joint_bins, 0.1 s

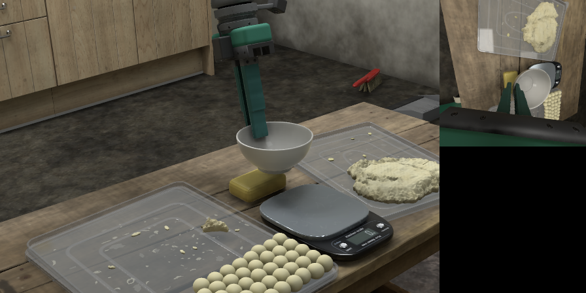R joints 60 -48 -88 89 -61 -75 -46, 335 494 99, 31 -7 -95, 92 -21 32, 9. Camera 1170 -229 567, -72 56 -41, 63 78 -5

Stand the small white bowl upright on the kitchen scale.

139 129 125 126 134 128 113 0
